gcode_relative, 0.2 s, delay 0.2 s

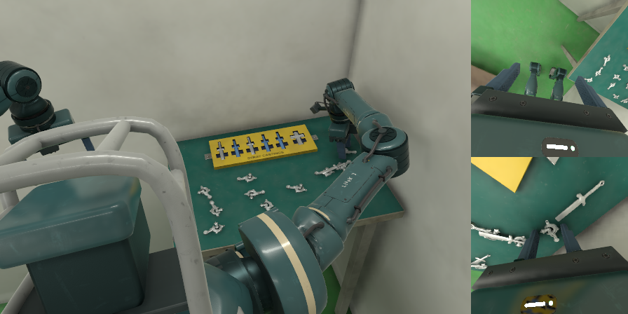R 398 -670 15, -12 -16 -98, 59 -81 6, 44. L 457 57 262, 0 0 -100, 0 -100 0, 110. Base. Camera -193 -57 773, 67 -28 -69, -45 -89 -7

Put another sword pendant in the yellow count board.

T1 G91 G1 X0.4 Y-0.1 Z9.8 A0.0 B0.0 C0.0 S21.8
